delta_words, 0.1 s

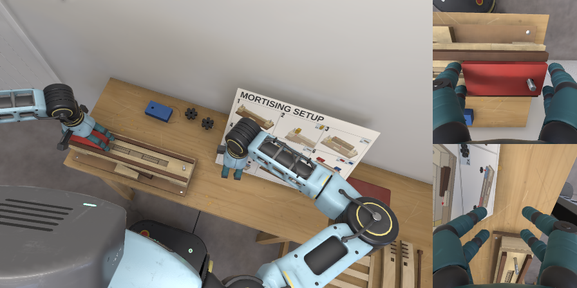R 113 826 258, 0 100 0, -14 0 -99, 45, tips 19 -31 131, 19 31 131, -19 31 131, -19 -31 131. L -332 856 345, -1 100 0, -96 -1 29, 112, tips 19 66 131, 19 -66 131, -19 -66 131, -19 66 131. Base. Camera 1757, 8 93 36, 100 -8 0

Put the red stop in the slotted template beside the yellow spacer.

R open 1t500500500i500500500m500501500r500500500 L right 1 up 7i500500500m500500500r500500500 B500500500
